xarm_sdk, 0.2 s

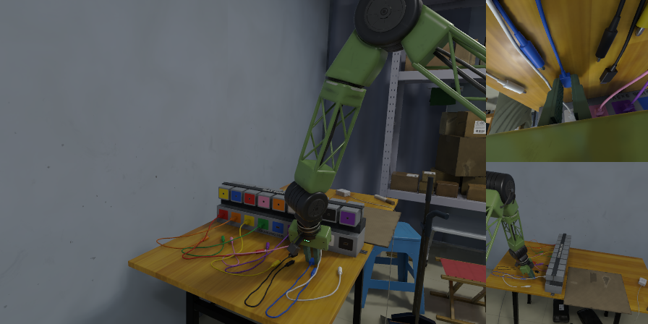R 759 -127 4, 2 -40 -91, 100 4 0, 16. Base. Camera 457 751 472, 53 -83 -18, -84 -54 1
arm.set_servo_cartesian([758.5, -126.6, 3.9, 180.0, 23.9, 92.5])
arm.set_gripper_position(127)
base.move(0.0, 0.0, 0.0)

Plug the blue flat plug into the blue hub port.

arm.set_servo_cartesian([758.5, -126.6, 13.9, 180.0, 23.9, 92.5])
arm.set_gripper_position(71)
base.move(0.0, -0.2, 0.0)
